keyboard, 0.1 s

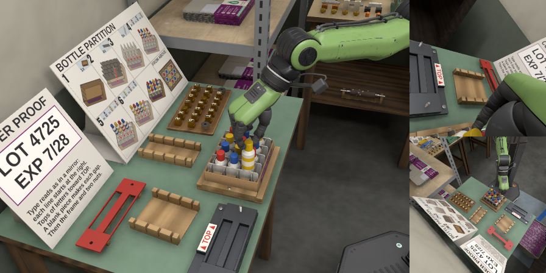R 65 551 669, -5 99 10, -89 0 -45, 6, tips 16 31 124, 16 60 125, 7 45 62, -11 43 56. Base. Camera 688, -3 62 78, 100 5 0

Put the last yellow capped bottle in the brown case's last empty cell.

> f11 x6
